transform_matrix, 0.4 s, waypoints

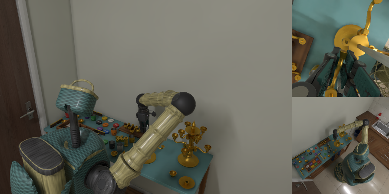R 603 26 196, 3 -10 -99, -95 -31 0, 13. Camera -463 -869 1174, 68 57 -46, 66 -75 4
matrix: 0.312 -0.950 0.031 0.603 -0.945 -0.313 -0.098 0.026 0.102 0.002 -0.995 0.196; gripper: 0.013

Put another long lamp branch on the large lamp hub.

matrix: 0.305 -0.952 0.027 0.557 -0.947 -0.306 -0.100 0.028 0.103 0.005 -0.995 0.172; gripper: 0.000
